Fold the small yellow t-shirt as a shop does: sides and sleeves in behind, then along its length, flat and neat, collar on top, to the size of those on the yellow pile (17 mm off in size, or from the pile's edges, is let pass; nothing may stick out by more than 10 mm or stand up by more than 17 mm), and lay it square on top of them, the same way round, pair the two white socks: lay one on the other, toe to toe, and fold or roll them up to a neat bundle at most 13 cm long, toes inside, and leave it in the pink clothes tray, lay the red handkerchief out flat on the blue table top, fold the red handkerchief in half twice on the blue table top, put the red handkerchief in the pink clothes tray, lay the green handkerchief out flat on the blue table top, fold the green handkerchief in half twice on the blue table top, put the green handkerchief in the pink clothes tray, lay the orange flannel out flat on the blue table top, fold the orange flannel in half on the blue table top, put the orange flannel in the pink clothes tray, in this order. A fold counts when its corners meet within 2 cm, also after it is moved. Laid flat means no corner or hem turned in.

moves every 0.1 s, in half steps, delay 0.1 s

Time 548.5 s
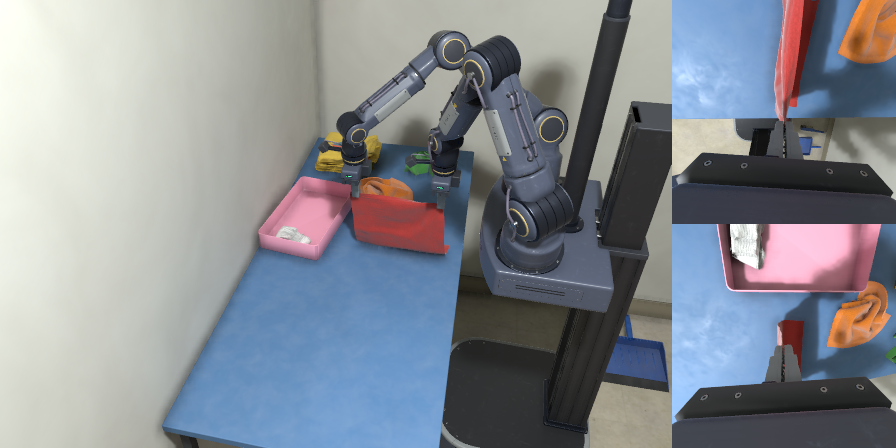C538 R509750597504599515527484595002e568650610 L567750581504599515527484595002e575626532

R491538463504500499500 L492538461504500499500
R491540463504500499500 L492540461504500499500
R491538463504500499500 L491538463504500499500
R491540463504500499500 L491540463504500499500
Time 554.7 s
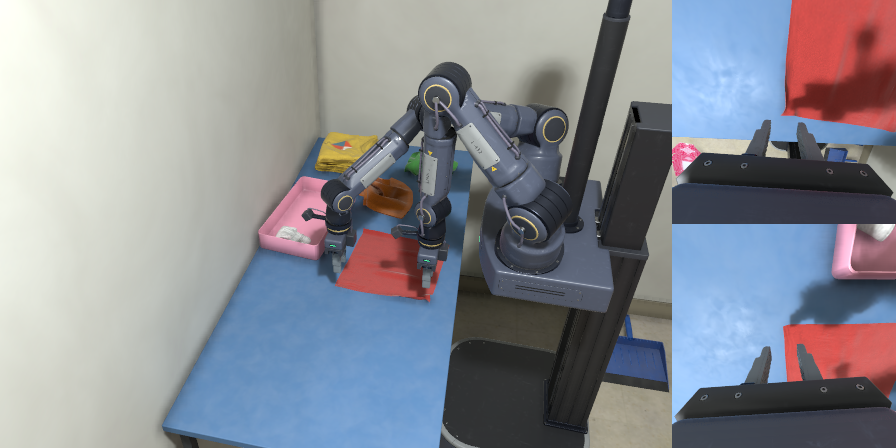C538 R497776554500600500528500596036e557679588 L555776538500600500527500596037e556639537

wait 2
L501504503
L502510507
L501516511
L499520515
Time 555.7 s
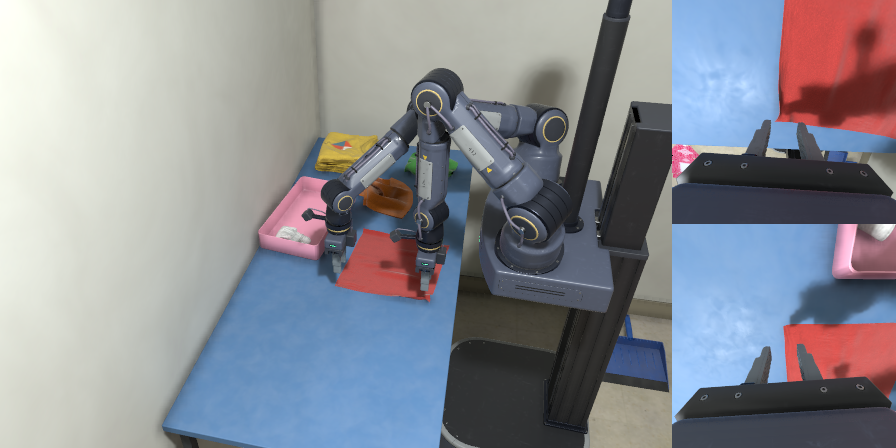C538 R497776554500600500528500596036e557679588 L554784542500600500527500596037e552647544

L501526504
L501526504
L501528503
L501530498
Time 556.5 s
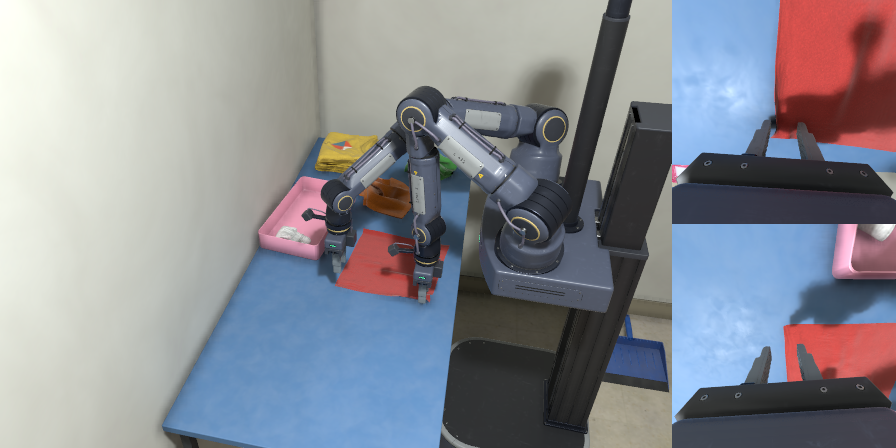C538 R497776554500600500528500596036e557679588 L553795541500600500527500596037e545659548

L494498468
L493498464
L492498468
L494498475
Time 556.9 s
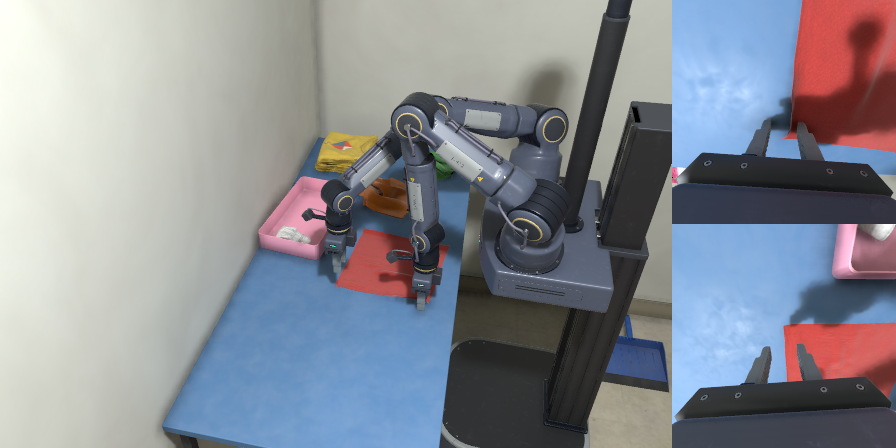C538 R497776554500600500528500596036e557679588 L552795534500600500528499596037e542659542

L498492487
L502484494
L504474501
L505466504
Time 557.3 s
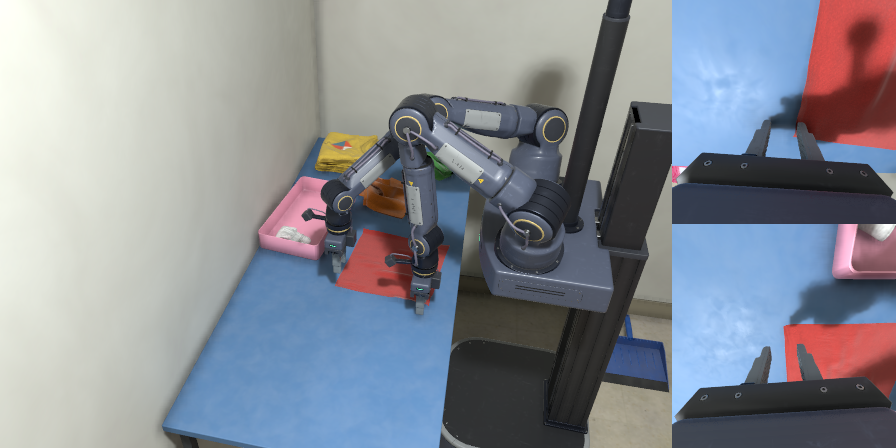C538 R497776554500600500528500596036e557679588 L551793532500600501527499596037e542656539

L506466506
L508470509
L509474511
L509474516
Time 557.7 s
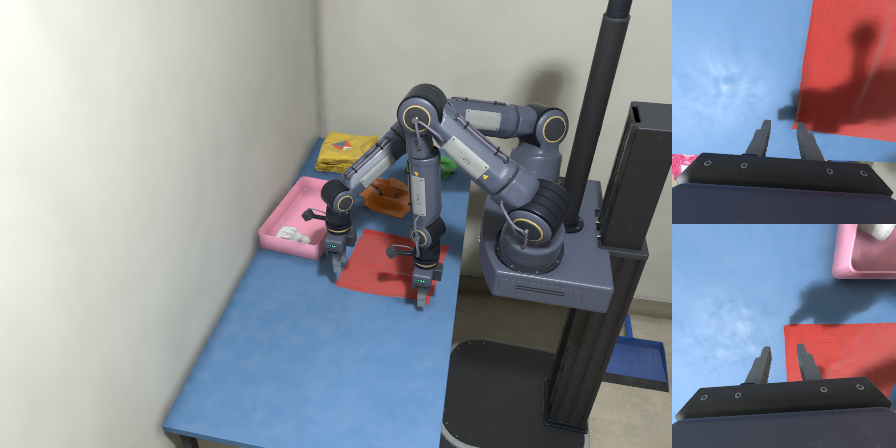C538 R497776554500600500528500596036e557679588 L552786533500600500527500596037e547649538

L511478516
L511480516
L509484516
L506490513
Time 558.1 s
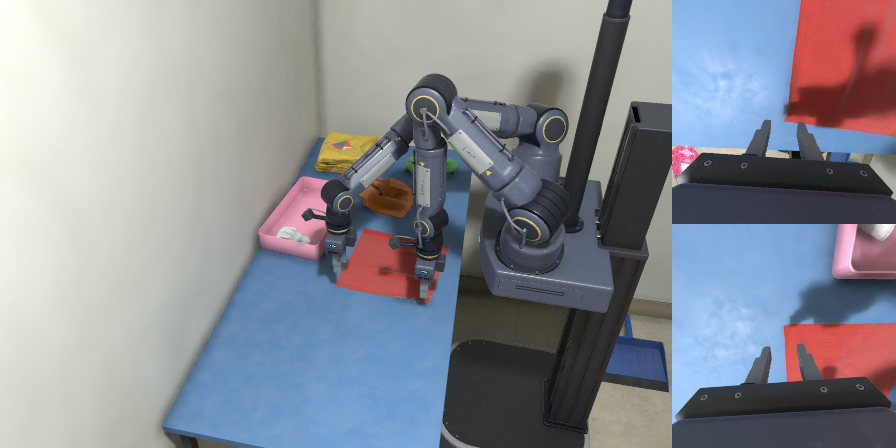C538 R497776554500600500528500596036e557679588 L554782536500600500527500596037e552645539

L504496506
hold
L502498501
hold
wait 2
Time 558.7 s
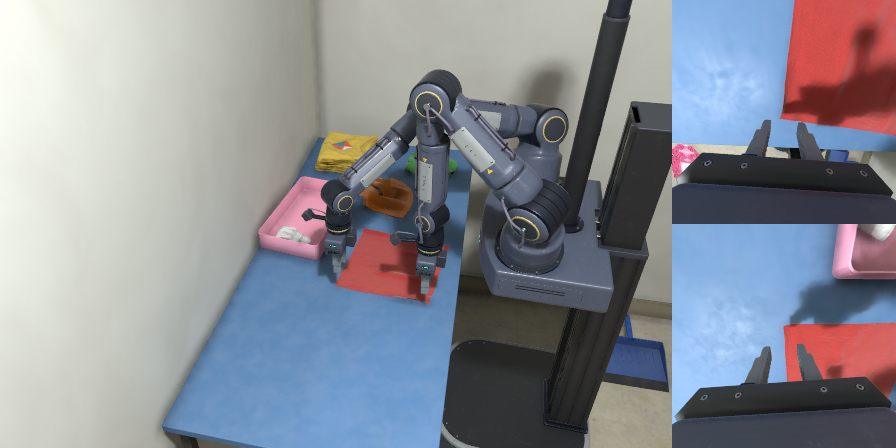C538 R497776554500600500528500596036e557679588 L554781537500600500527500596037e552644539

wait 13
R501506503500498500500 L502504501
R501516503 L503512499500498500500
R499528504503496499500 L503522499502496501500
R498534506504496499500 L501528498504494499500
R501542504504496499500 L501532498
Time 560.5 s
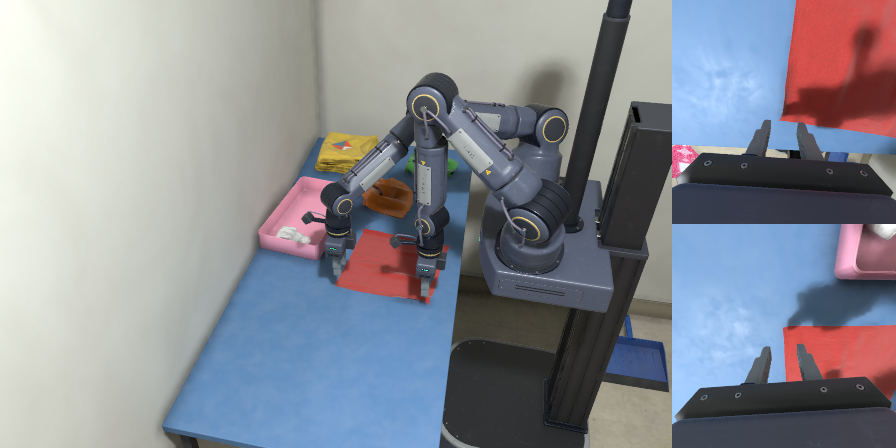C538 R496781555500600502525498597036e556684587 L554785537500600501526499597037e548649540

R499544502502496501500 L502532501503496499500
R501544503 L502530501
R501540503 L502528501
R502530501500500500500 L502520501
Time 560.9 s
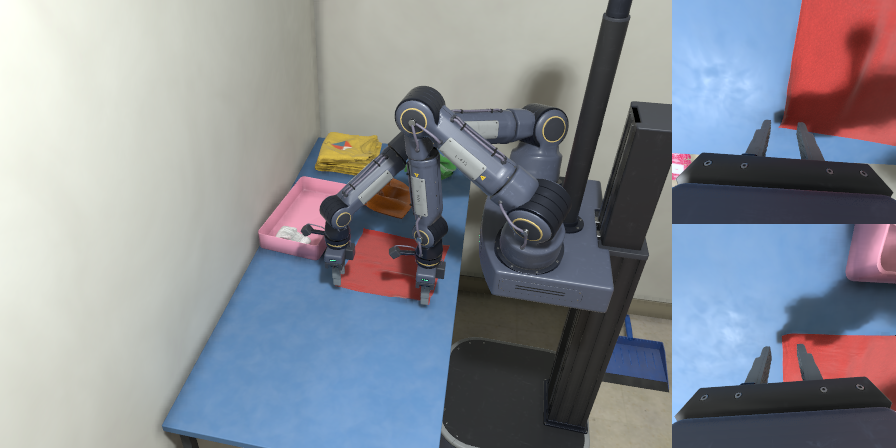C538 R496790555501600503523497597036e555691585 L554792537501600503523497597037e543656541

R502522501 L502514501e495518515
Le500510513
L502502501
R504498501
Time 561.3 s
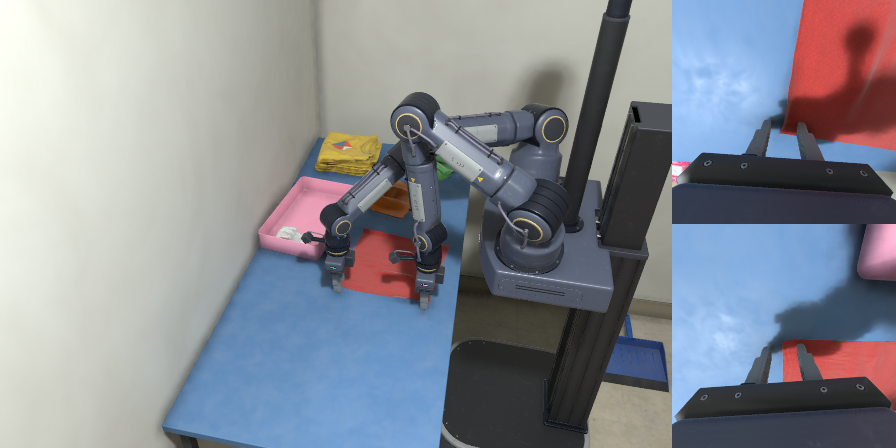C538 R496794555501600503523497597036e555694585 L554794537501600503523497597037e543659544

hold
hold
R502498501
R502500501
R502502501 L502502501
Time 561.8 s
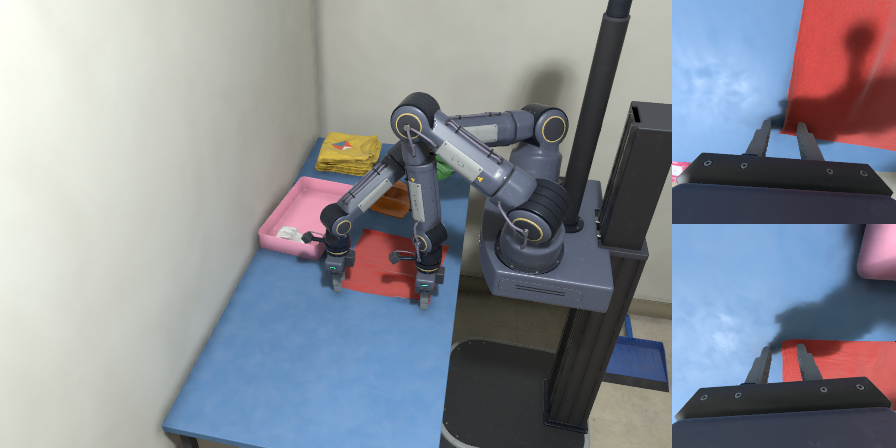C538 R496794555501600503523497597036e555694585 L554794537501600503523497597037e543659544

R502502501
R502502501 L502504501
hold
R502500501 L501502503
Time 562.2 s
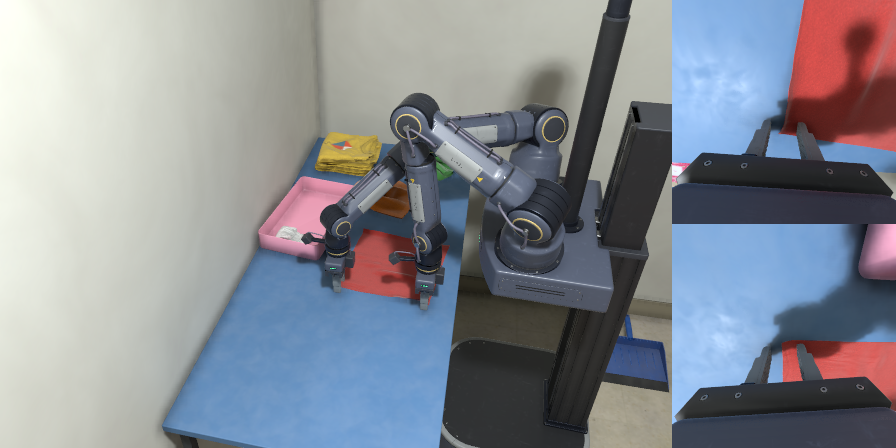C538 R496795555501600503523497597036e555695585 L554795537501600503523497597037e542660544

R502500501 L501502503
R502502501 L502504501
L502504501
hold
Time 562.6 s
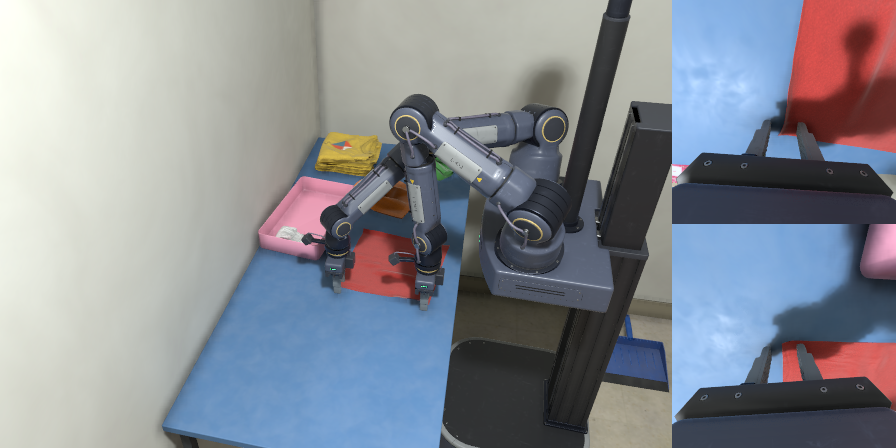C538 R496796555501600503523497597036e555696585 L554796537501600503523497597037e542660545

R502500501
hold
hold
hold
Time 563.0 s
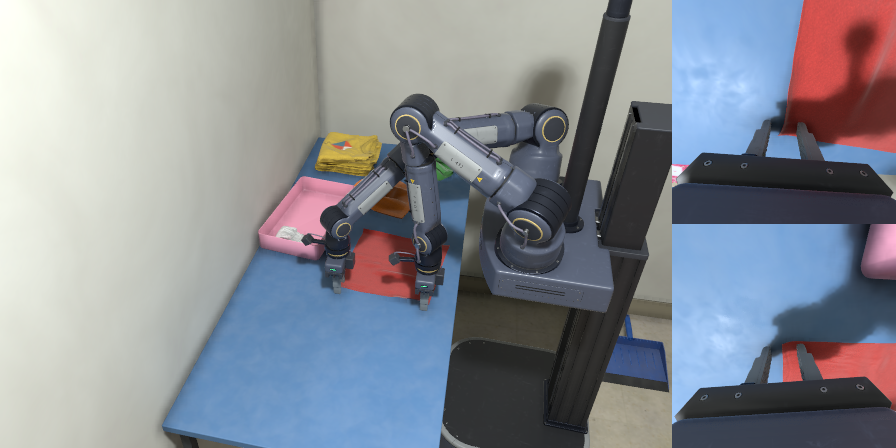C538 R496796555501600503523497597036e555696585 L554796537501600503523497597037e542660545

R503498503500500500496 L504504501502500501496
R503500503
R503502505502500501493 L503504503502500501492
L504502506
R504502506500500500496 L506502508503500499496
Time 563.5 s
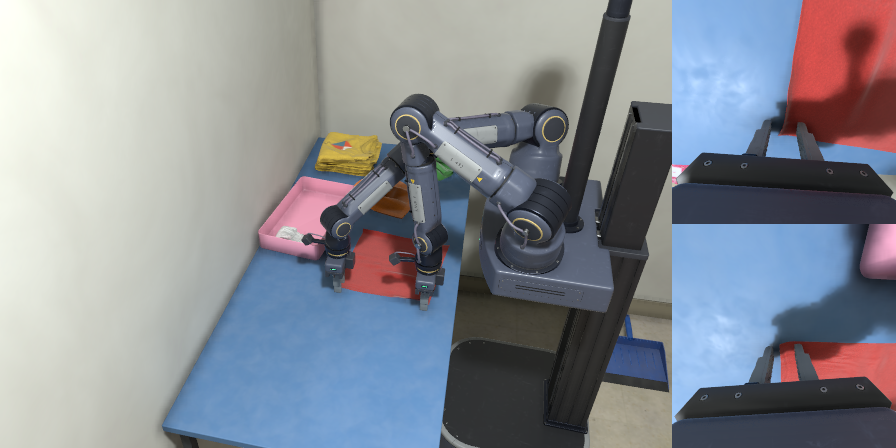C538 R496796556501600504523496597029e555696585 L554796537500600503523497597029e543660545

R504502506500500500500 L504502508
R504502508503500499497 L504502506503500499496
R504502506 L504502508
R504502506502500501496 L504502506502500501496
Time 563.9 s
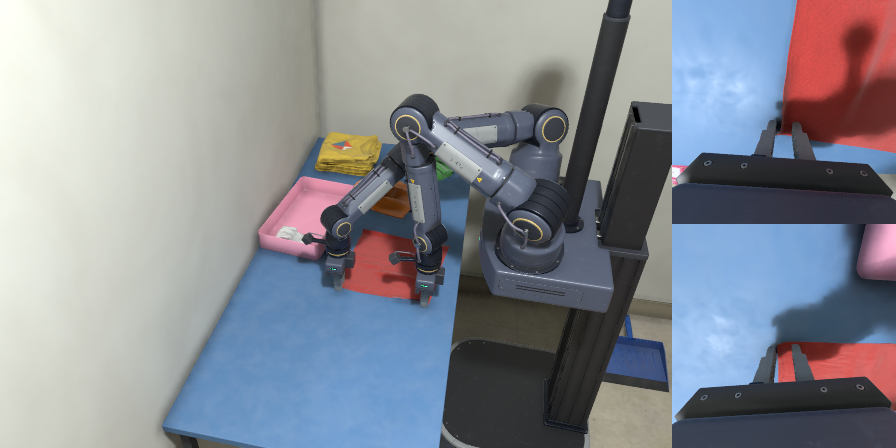C538 R496796556501600504523496597023e555695585 L554796538501600504523496597023e542660545

L504502508
R504502508501500498497 L504502506501500498497
R504504508501500498500 L504502506
R504502506502500501496 L503502505502500501496
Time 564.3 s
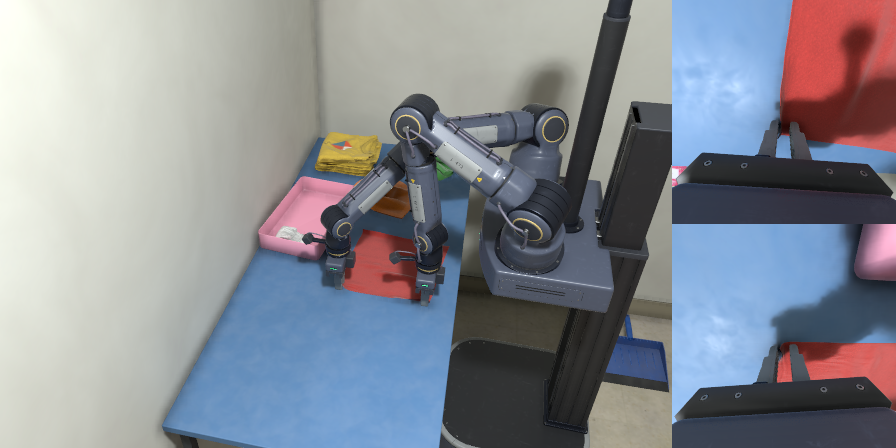C538 R496796557501600504524495597016e555695585 L554796539501600504523496597016e542660545

R504502506 L504504508
R505504504502500501494 L503502505503500499494
R504502506501500498494 L504502506503500499494
R504504506501500498500
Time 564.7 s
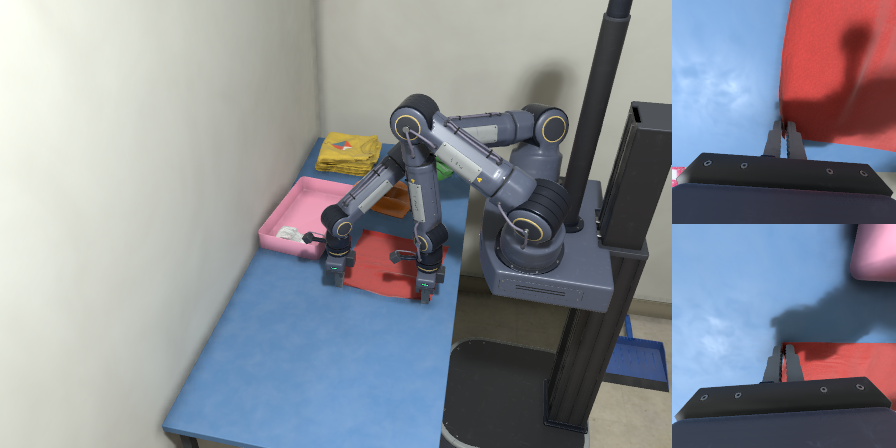C538 R497796558501600506524494597003e555695585 L555796540502600506523494597002e542660544

R505504504500500500495 L503504503500500500495
hold
hold
L502502501
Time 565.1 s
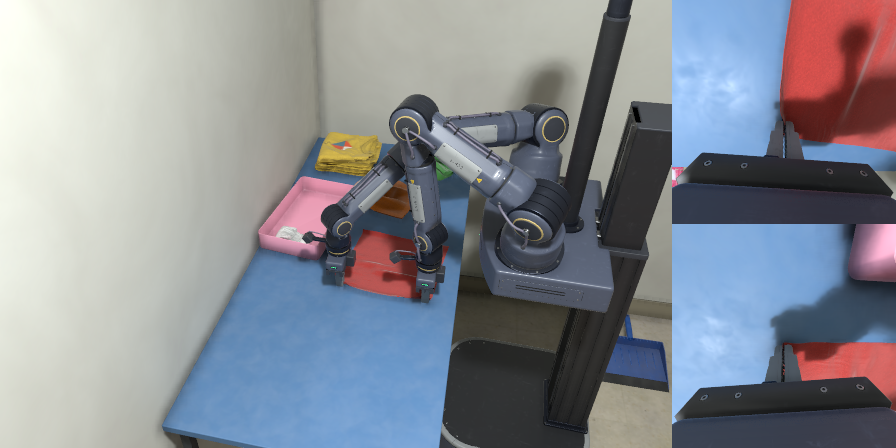C538 R497796558501600506524494597002e555694586 L555796540502600506523494597001e542660544

hold
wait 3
R504494501 L502494501498500499500
R505482504 L503482503
R506466508 L504468508497502497500
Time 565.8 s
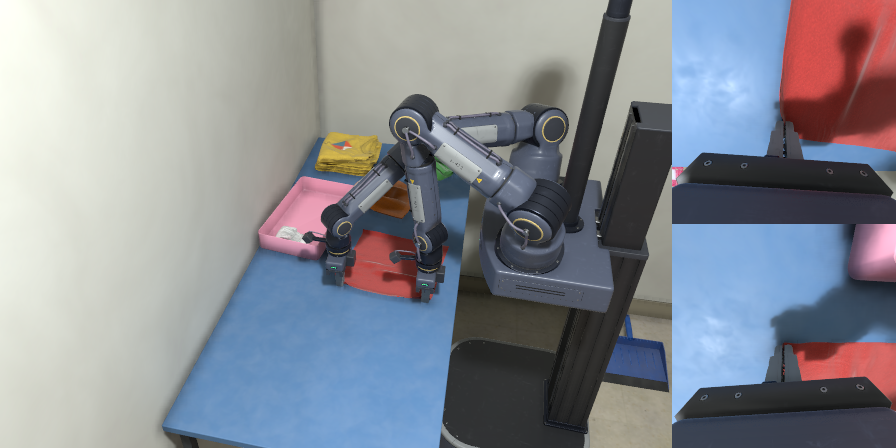C538 R497795559501600506524494597002e555693586 L555795540502600505523494597001e543658544

R507456511498500499500 L507458511496502494500
R509452518494500500500 L509454518492502493500
R511454525491502501500 L511456525489500494500
R514456532489502502500 L512458534487502496500
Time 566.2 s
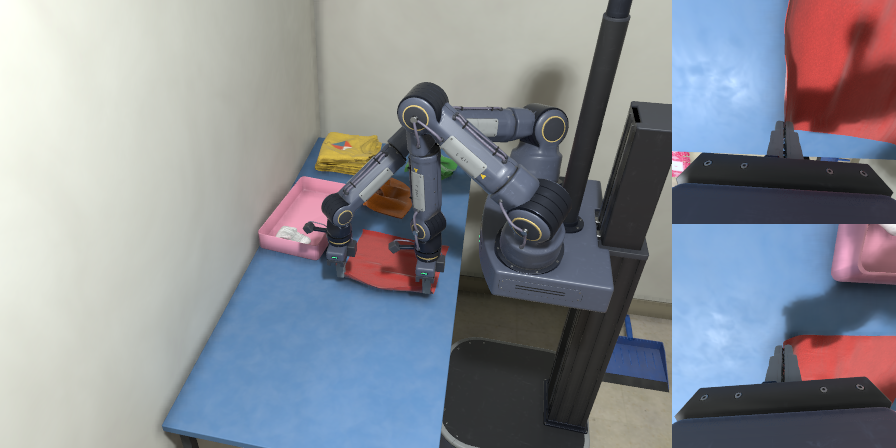C538 R498787561501600503524497597002e555682591 L556786543506600501524497597001e550648542

R515462537487502502500 L515462537486502497500
R516466541486502504500 L516468539486502497500
R517468544488502504500 L518472542486502497500
R519472544489502502500 L519476544487502496500
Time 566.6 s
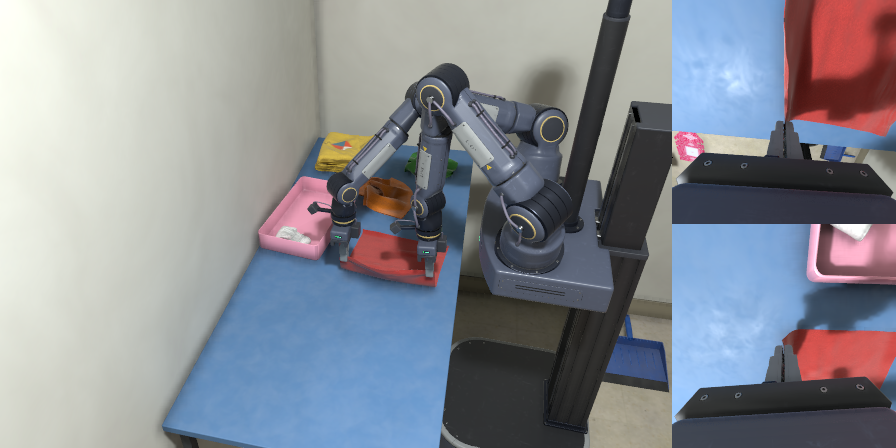C538 R501779569499600494525506597002e557670603 L559779551508599491526507596001e561642549

R519478544489502501500 L519480544489500496500
R518484546491502503500 L518484546488500498500
R519486549491502503500 L520486547488502498500
R521490551489502502500 L521490549489502496500
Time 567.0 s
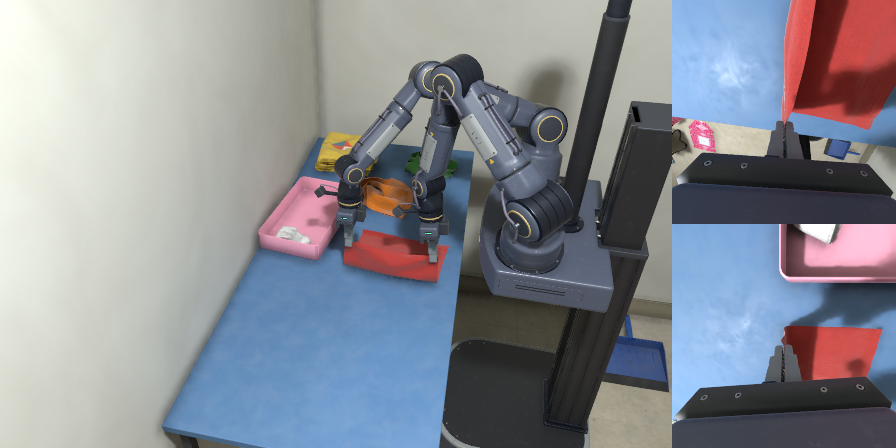C538 R505775579496599487526514595002e560664615 L562775561510598482526515595001e568642556

R521494551489502502500 L521496549489502496500
R519498549491502503500 L519500549488500498500
R519502549491502503500 L520502547488500498500
R519504549489502502500 L518506546488502498500
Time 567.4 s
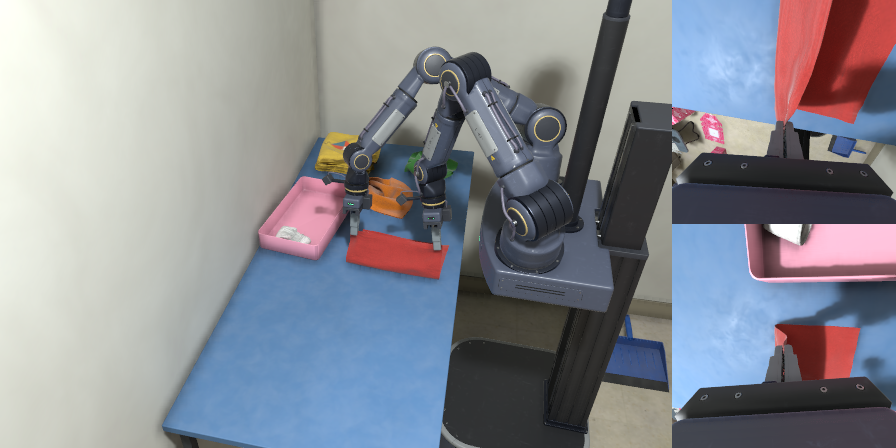C538 R509774590494598479528522594002e564662628 L567774571512596473527523594001e573645564

R519508549489502502500 L518510546488502498500
R518512546489502502500 L519514544489500501500
R519518544488502504500 L519518544491502503500
R518522542490502505500 L518524542490502505500
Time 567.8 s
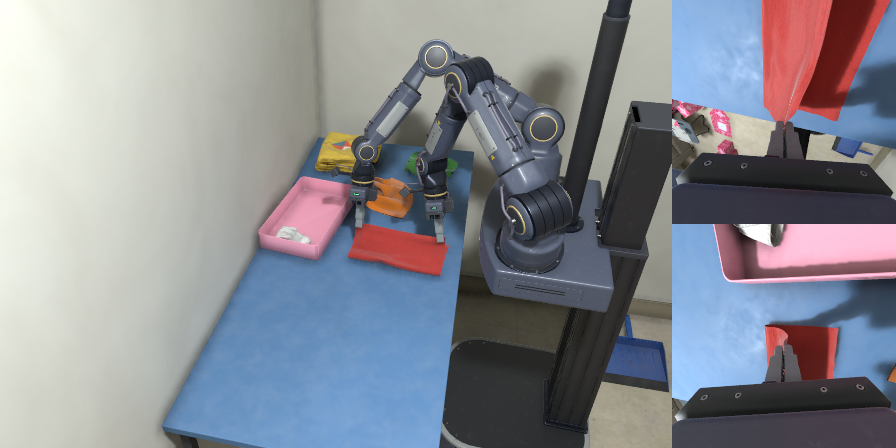C538 R513776600492595471528530591002e568664641 L570777581512593465528531591001e578652573

R516528539490502505500 L516528539488502504500
R514530534489502502500 L513530532489502502500
R514530528489502502500 L510530527491502503500
R510526520491502503500 L509526518492502504500
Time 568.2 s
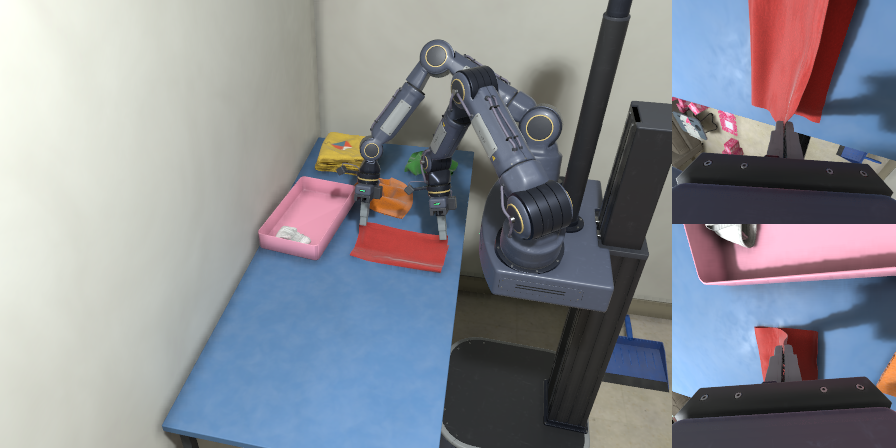C538 R516782609489592463529538588002e571670652 L573783589509590457529539588001e582662581

R507518511 L507518511495500503500
R503508505497500501500 L503510503
L502502501
hold
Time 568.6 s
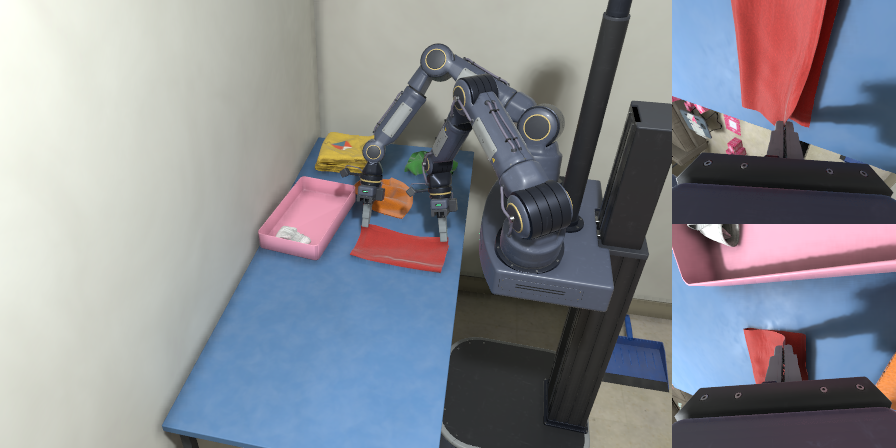C538 R517786611487591460528542586002e572673655 L574786592508589454528542586001e584666583

hold
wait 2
R501500496 L499500496
R502500494 L500500494
hold
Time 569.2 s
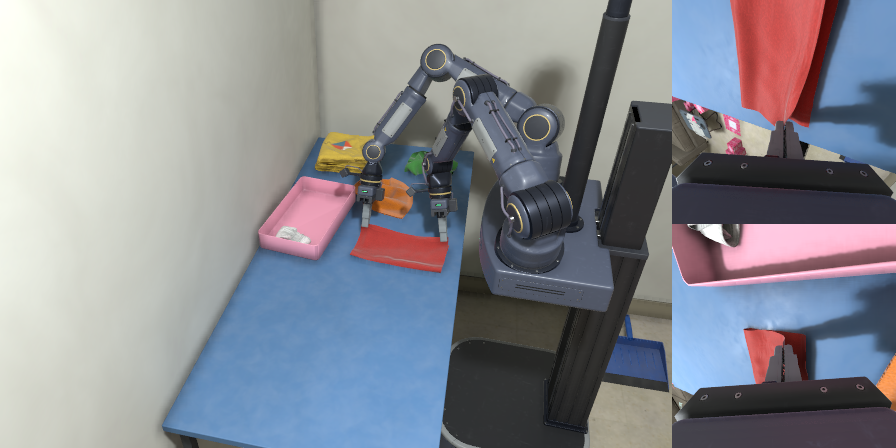C538 R517786611487591460528542586002e572674655 L574786592508589454528542586001e584666583

hold
L501498498
hold
L502500501
R501502503 L503502503
R504506508 L504504508497500501500
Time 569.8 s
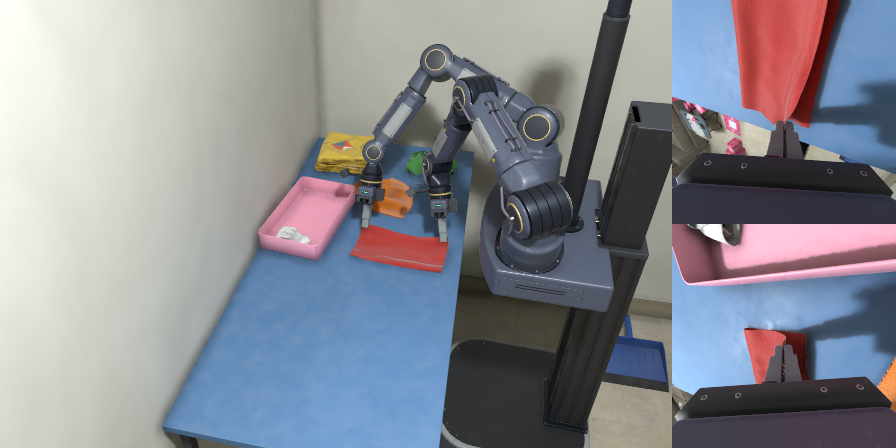C538 R517786611487591460528542586002e572674655 L574787592508589454528542586001e584666584

R505508510 L505508510
R505510510 L507510511
R504512508497500501500 L506512508
R503514505 L504512506
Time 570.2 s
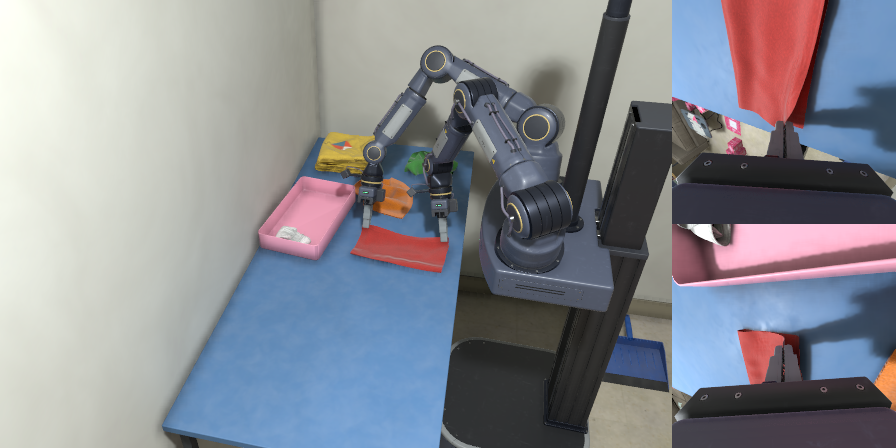C538 R518789614487590459528543586002e572676657 L575789595507588453528543586001e585669585

R503514503 L503514503498502499500
R503514499 L503516499
R500514494 L499514496499500502500
R499512491 L498512493
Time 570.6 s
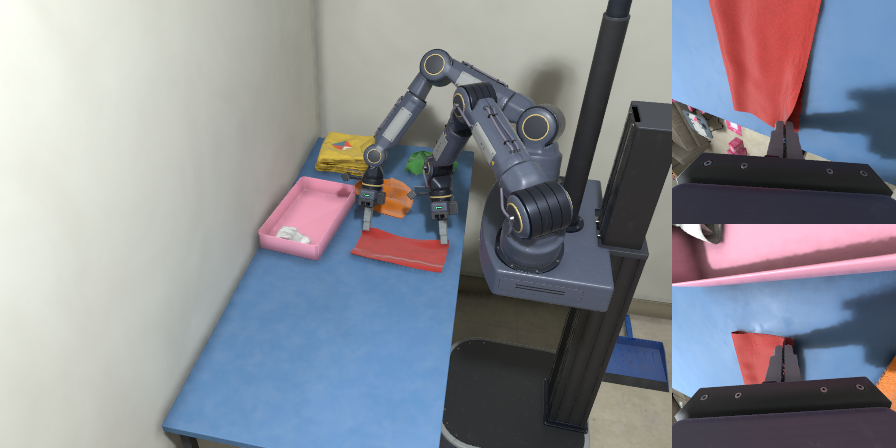C538 R518792614487590459528543586002e572679658 L575792595507588453529544585001e585672587

R499508491 L499508491
R500504494 L500506494
hold
R503502499 L501500498
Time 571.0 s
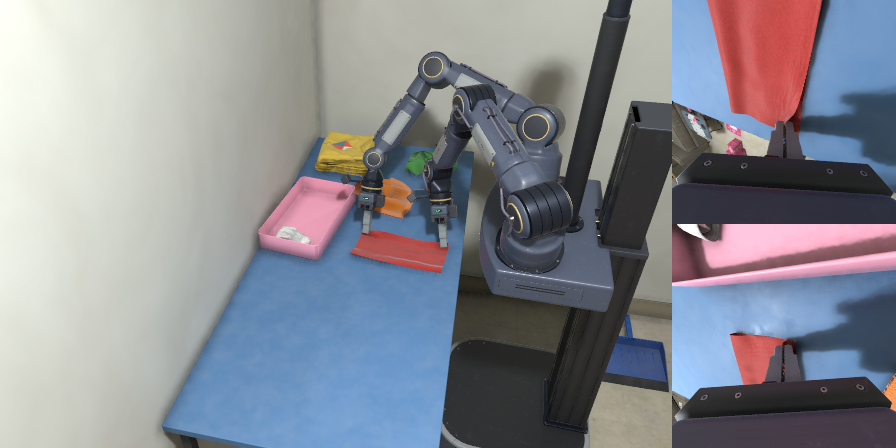C538 R517793613487590459528543586002e571680657 L575794594507588452528544585001e585673587

hold
hold
R504502501503500499510 L502496501503500499510
R505500504507500498518 L501492503508500496518
R506500506515500494500 L504492508515500494500
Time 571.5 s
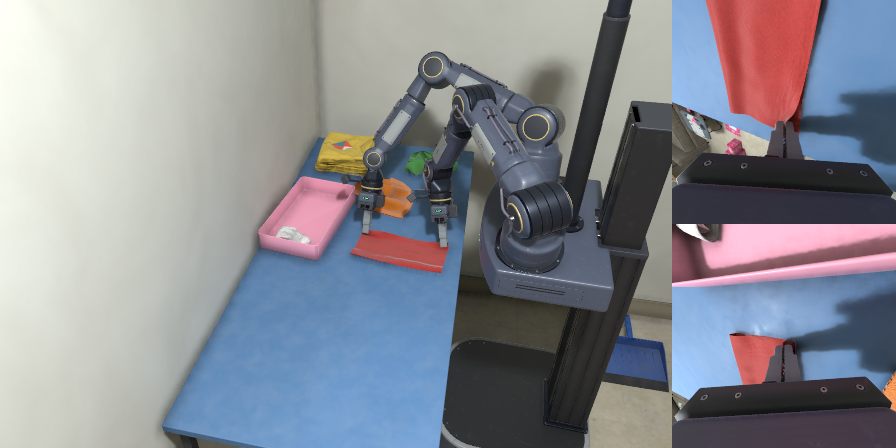C538 R517793614487591461528542586002e571679657 L575793595508589455529541586001e584672586

R506500508522500492526 L505494510522500492526
R506496515526500492500 L508496515526500492500
R508496520528500491504e477470442 L508498520528500491512
R509498524528500491500 L509500522527500490500
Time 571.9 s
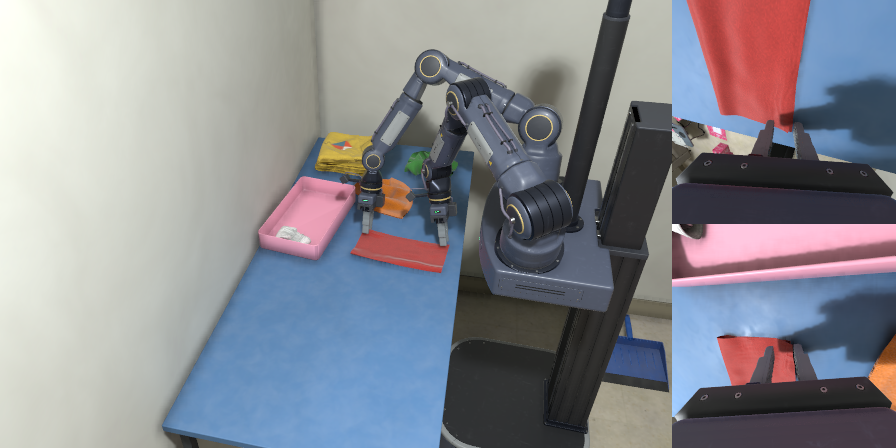C538 R519793617493597477530524592032e566672645 L576792598514595471531524592032e578666582

R509498524525500494500 L509498524523498493500
R508494522521500494500 L509494522519498494500
R508490515515500494503 L506490515514500496503
R506484508509500497500 L504486508509500497500
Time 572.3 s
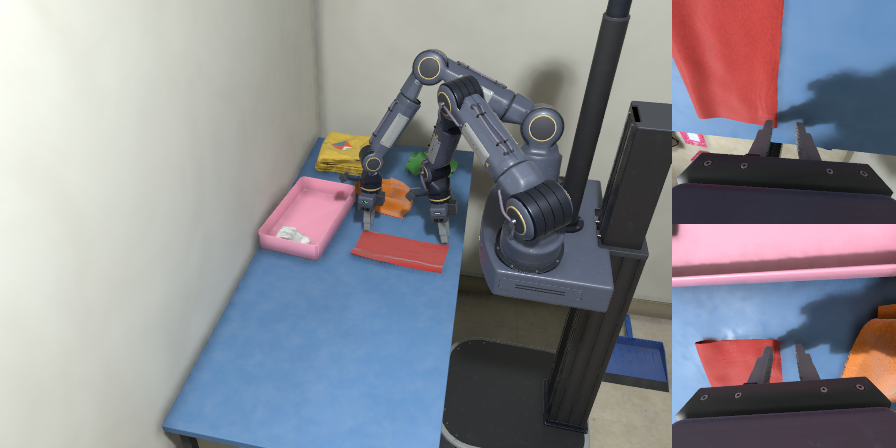C538 R520792622498600492531508595035e564668636 L578791603518597485531509595035e573664578

R504480501 L502482501507500498500
R501478498503500499500 L501478498
R501476498503502499500 L503478497503500499500
R501476498503500499500 L503476499
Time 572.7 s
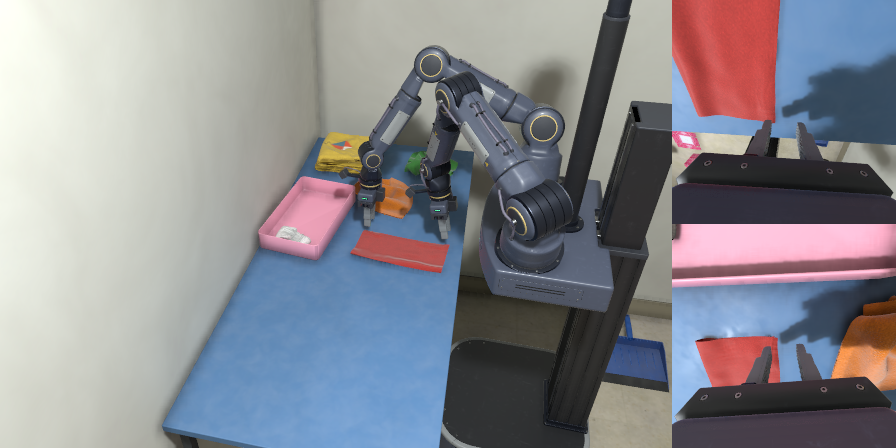C538 R520788622499600494532506595035e564664635 L578787603519597488531505595035e572660575

R501478496503500499500 L501478498503500499500
R501478496504500499500 L501478496
R501478496 L499478496503500499500
R501478496503500499500 L499478496504500499500
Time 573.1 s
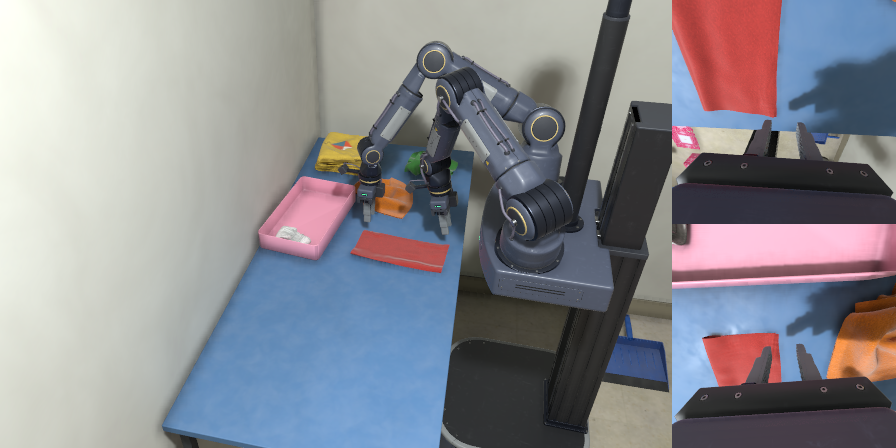C538 R520784622499600497532503595035e566661633 L578783603520597490531504595035e571656573

R500478494503500499500 L499480496
R500478494 L500480494503500499500
R500480494503500499500 L500478494503500499500
R500482494503500499500 L500480494
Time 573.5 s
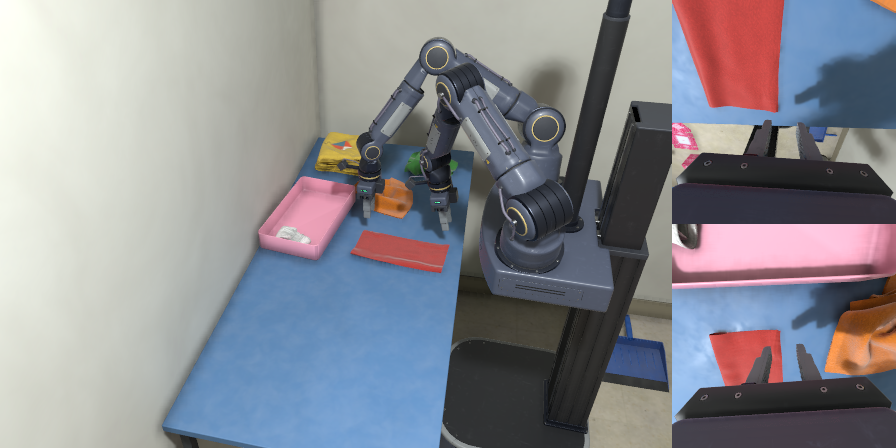C538 R520779621500600498532502595035e567658631 L578779602521597492531501595035e571653569

R498482493504500499500 L500482494502500501500
R500484494 L500486494503500499500
R501488496 L499490496
hold
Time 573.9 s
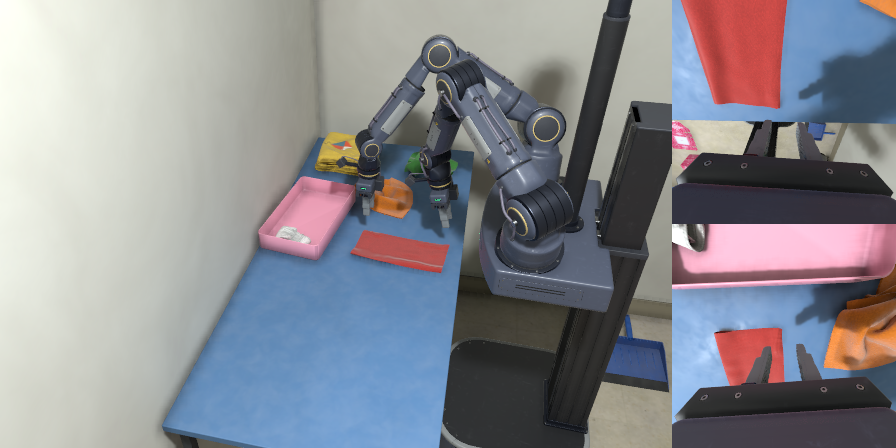C538 R520776620500600500532500595035e567656629 L577776601521597493531500595035e570650567

hold
hold
R509496497500494500500 L498498489501506503500
R518494496500488500500 L494496479501512503500
R529492495500480500500 L488494466503518503500
